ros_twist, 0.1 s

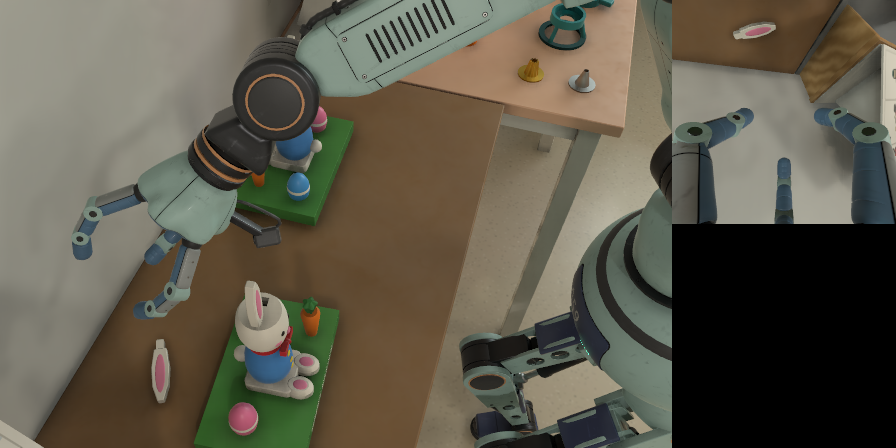R 626 110 232, 65 24 -72, 33 77 55, 78, tips 0 -47 146, 40 23 146, -41 24 147. Base. Camera 434 507 807, -3 -61 -79, -100 5 0

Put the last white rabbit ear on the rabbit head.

twist: {linear: {x: 0.042, y: 0.033, z: -0.141}, angular: {x: -0.64, y: 0.39, z: 1.06}}
gripper: {position: 0.078}
thumb: {thumb_x: 0.000, thumb_y: 0.000, thumb_z: 0.000}
index: {index_x: 0.000, index_y: 0.000, index_z: 0.000}
middle: {middle_x: 0.000, middle_y: 0.000, middle_z: 0.000}
cmd_vel: {linear: {x: 0.000, y: 0.000}, angular: {z: 0.00}}
